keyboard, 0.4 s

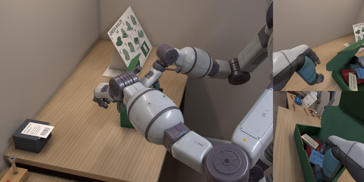R 61 992 1430, 0 100 0, -87 0 -50, 31, tips 24 23 136, 24 93 137, 9 56 79. L -86 835 1189, 20 89 40, 89 0 -45, 42, tips 22 -27 153, 30 -89 155, 6 -89 155. Base. Camera 1028, 0 54 84, 100 -1 0

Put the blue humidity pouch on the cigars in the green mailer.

R> f8 x15 L> x1
